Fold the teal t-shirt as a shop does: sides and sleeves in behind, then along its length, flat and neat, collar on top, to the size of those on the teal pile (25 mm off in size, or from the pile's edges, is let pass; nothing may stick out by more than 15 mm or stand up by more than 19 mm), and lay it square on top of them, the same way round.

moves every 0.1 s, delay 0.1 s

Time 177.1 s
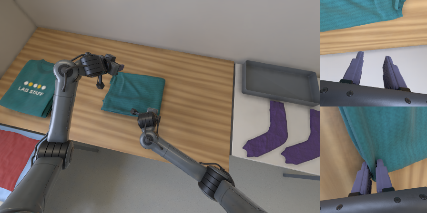C569 R494697313509591540520459589015e551643233 L450649364515578561412483544040e414628256 E502569

R500501500500500500492
hold
R500502499499500500495
R500502498499500500495
R500502499500500500495
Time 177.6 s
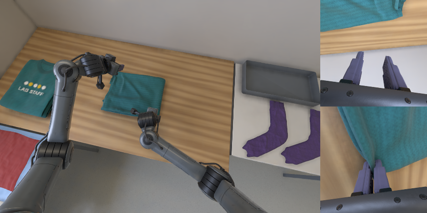C569 R494697313509591540520459589009e551643233 L450649364515578561412483544040e414628256 E502569

hold
R500502498499500500500
hold
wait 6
R501503499500500500500 L506500500
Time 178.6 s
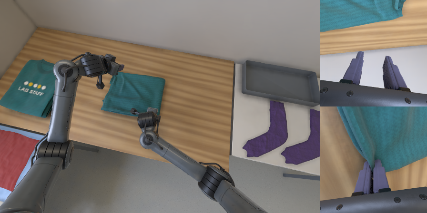C569 R494697313509591540520459589008e551643233 L450649364515578561412483544040e414628256 E502569

R501502499501500499500 L512501501
R501501499501500499500 L515501501
R501501499501500499500 L516501502
R500501499502500499500 L518502502
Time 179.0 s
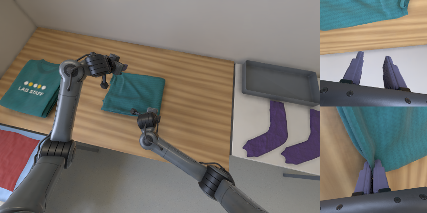C569 R494697314510590542520457588008e551643233 L455650364515578561412483544040e415628257 E502569

R501500500503500499500 L519503502
R501500500503500499500 L520504501500501500500
R501499500504500499500 L521504501
R501498500506500499500 L522505501
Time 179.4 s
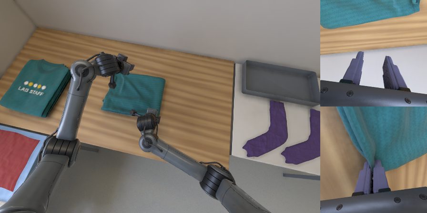C569 R494696314511587548519451585007e553642234 L464651365516578561412483545040e419628259 E502569

R501498500508500498500 L523506501
R500499499510500498500e508498507 L524507500
R500499499512500497500 L523508500
R501498500513500497500 L524509500
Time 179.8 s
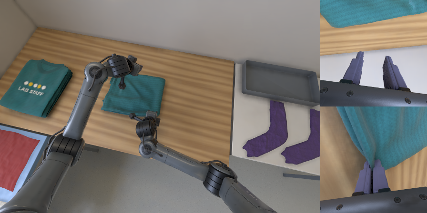C569 R494695314514579560517438577007e555642237 L475654366516578561412483545040e423628260 E502569

R500498500512500497500 L523509499500501500500
R500498500511500497500 L523509497
R499498500510500498500 L523510496
R499499499508500498500 L522511496
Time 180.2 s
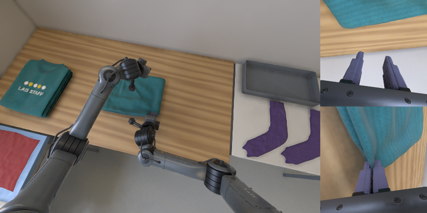C569 R494694314516567573515425565007e554641238 L485658365516578561413483546040e426628261 E502569

R500499499507500498500 L522512495
L523513495
L523515495
L522517495
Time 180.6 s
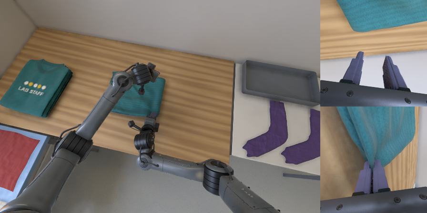C569 R494694314517562577513421560007e553641238 L495664363516578561413483546040e429628262 E502569

L520517494
L517518495
L515518496
L512517497
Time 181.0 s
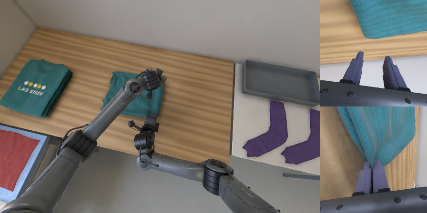C569 R494694314517562577513421560007e553641238 L503672361516578561413483546040e433628262 E502569

L509517497
L506517498
L505516498
L504515498
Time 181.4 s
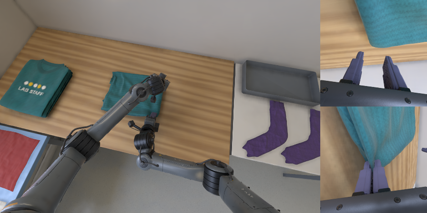C569 R494694314517562577513421560007e553641238 L506680360516578561413483546040e435628262 E502569

L503515499
L501515499
L500512500
L500508500
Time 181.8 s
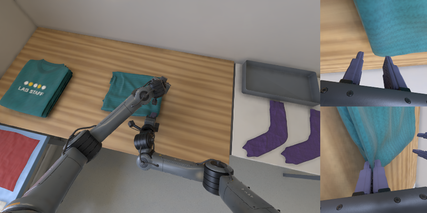C569 R494694314517562577513421560007e553641238 L507686359516578561413483546040e436629262 E502569

hold
hold
hold
L499503500
L499507500
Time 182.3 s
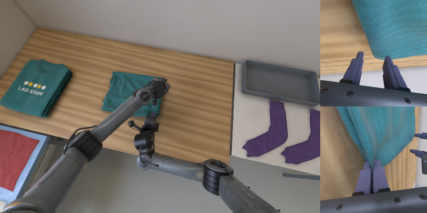C569 R494694314517562577513421560007e553641238 L507687359516578561413483546040e436629262 E502569

L499510500
L500512500
L500512500
L499512500
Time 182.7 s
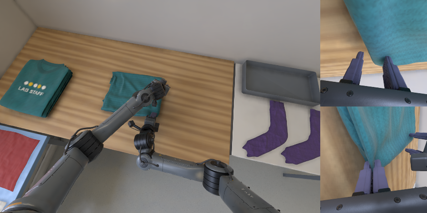C569 R494694314517562577513421560007e553641238 L507692359516578561413483546040e437629262 E502569

L499511500
L499508499
L499504500
L499502500
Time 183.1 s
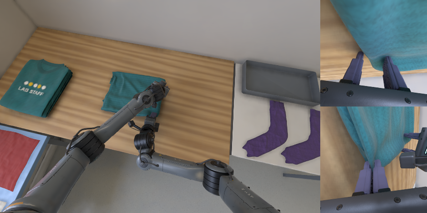C569 R494694314517562577513421560007e553641238 L506695359516578561413483546040e438629262 E502569

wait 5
L500500500500500500490
L498500501502500502500
L496500502503500505500
hold
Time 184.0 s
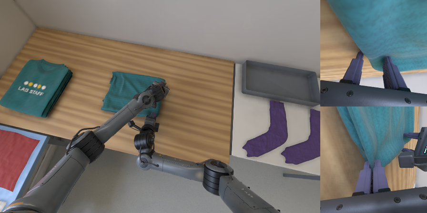C569 R494694314517562577513421560007e553641238 L506696360515577562413480545040e438629262 E502569

hold
hold
hold
hold
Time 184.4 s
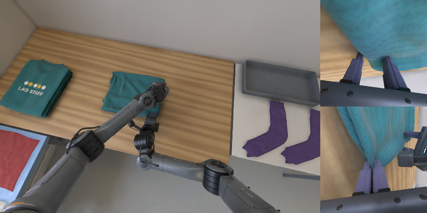C569 R494694314517562577513421560007e553641238 L505696360513577563414478545035e438629262 E502569

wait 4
L500501500
L501501501
hold
hold
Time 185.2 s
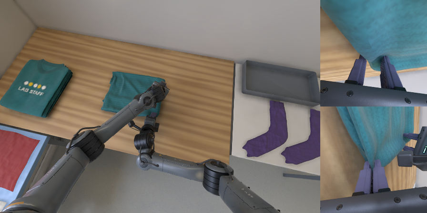C569 R494694314517562577513421560007e553641238 L505696360513577563414478545030e439629262 E502569

hold
L498501501502500504490
L497501501504500508500
L498500501503500506500
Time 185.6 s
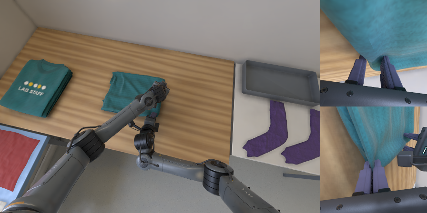C569 R494694314517562577513421560007e553641238 L505695360509575565415471545030e439628263 E502569

hold
L498501501
hold
hold
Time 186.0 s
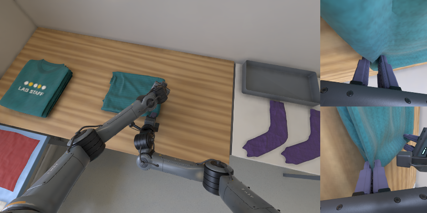C569 R494694314517562577513421560007e553641238 L505696361507575566416469544020e439628263 E502569

hold
hold
L498500501502500504490
L496500502503500507490
L497500502502500504490
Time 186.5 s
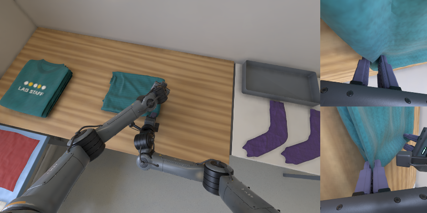C569 R494694314517562577513421560007e553641238 L504696361506574567416467544020e439627264 E502569

L498500501501500501491
L500500500500500500494
L500501499500500500494
L500501500500500500494
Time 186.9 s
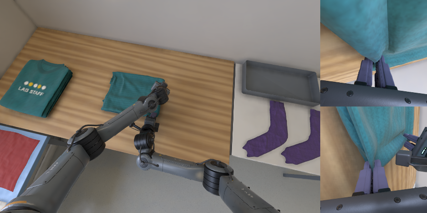C569 R494694314517562577513421560007e553641238 L503695361503573568418463543012e439627264 E502569

L500501500500500500495
hold
hold
hold
hold
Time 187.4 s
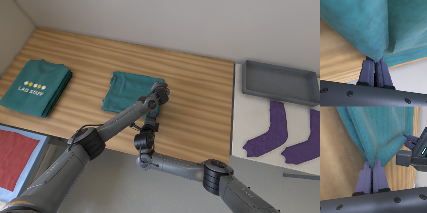C569 R494694314517562577513421560007e553641238 L503695361502573568418463543007e440627264 E502569

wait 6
Re503496509
Re507492518
Re508490521
Re508489521
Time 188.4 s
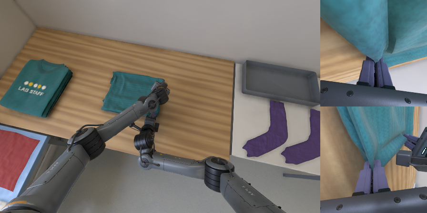C569 R494694314517562577513421560007e554639241 L503695361502573569418463543007e440627264 E502569

Re508489521
R500500500500499499500e506489518 L500501499e499498503
R499497500501497496500e501491513 L499498499498500500500
R498495500502496494500 L498495499497500501500
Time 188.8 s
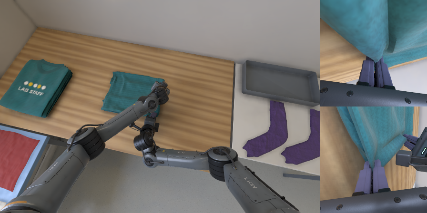C569 R494694314517561577511421560007e557634251 L503695361502573568418463543007e439626265 E502569

R497494500502495492500 L497494499497500501500
R497494500502494491500 L497493500498500500500
R497493501502494491500e495487516 L497491501498499500500
R498492501502494490500e495483520 L497491500497499500500
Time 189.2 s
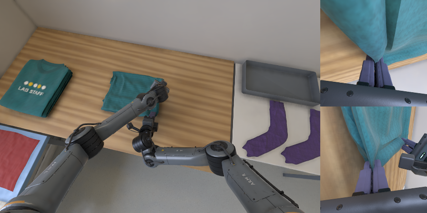C569 R493691314518557580497419558007e555630257 L502692361501576565418464544007e438626265 E502569

R498491502503494489500e493484517 L497490501497500500500
R496491501503493489500e492484516 L496490501497500500500
R496491501502493488500e493483516 L495490500497499499500
R497490501502494487500 L497490500498499499500
